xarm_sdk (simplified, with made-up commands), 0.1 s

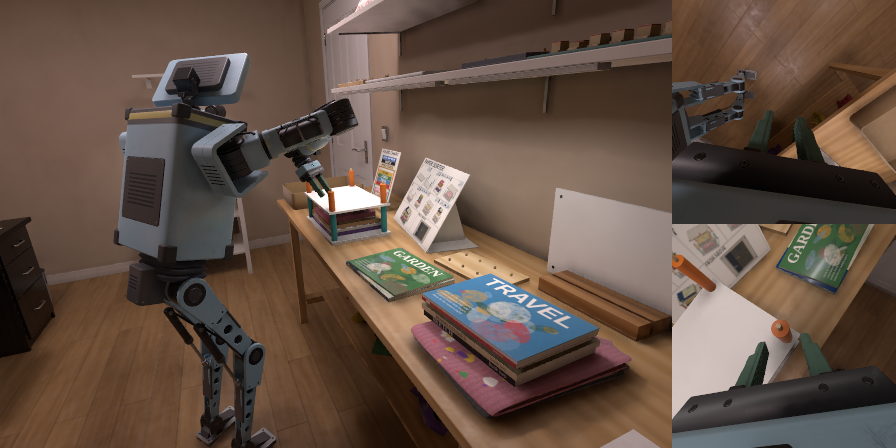R 388 -284 206, 12 -57 -82, -98 -21 0, 46. L 364 280 306, 0 -2 -100, 100 -2 0, 30. Base. Camera -669 -1200 535, 73 61 -31, 62 -78 -7
right.set_servo_cartesian([388.0, -283.7, 206.2, 179.8, -35.4, -77.9])
right.set_gripper_position(354)
left.set_servo_cartesian([364.2, 280.1, 306.4, 179.8, 1.2, 88.7])
left.set_gripper_position(235)
base.move(0.0, 0.0, 0.0)

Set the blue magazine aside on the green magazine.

right.set_servo_cartesian([384.0, -263.1, 222.2, 177.9, -35.1, -72.3])
left.set_servo_cartesian([369.5, 253.7, 326.4, 179.7, 0.7, 89.2])
base.move(0.0, -0.1, 0.0)
